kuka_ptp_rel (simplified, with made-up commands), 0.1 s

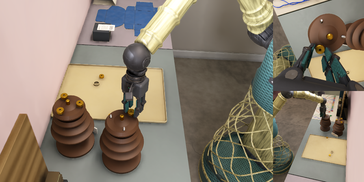R joints 139 5 16 83 -16 -58 -10, 851 -132 1065, 0 0 -100, 47 -88 0, 33. Torso joints 602. Base. Camera 1189 420 1765, -39 -62 -69, -87 49 5

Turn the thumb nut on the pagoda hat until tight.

PTP_REL {A1 -0.75, A2 1.95, A3 2.53, A4 -0.19, A5 -3.56, A6 -0.86, A7 -10.67}
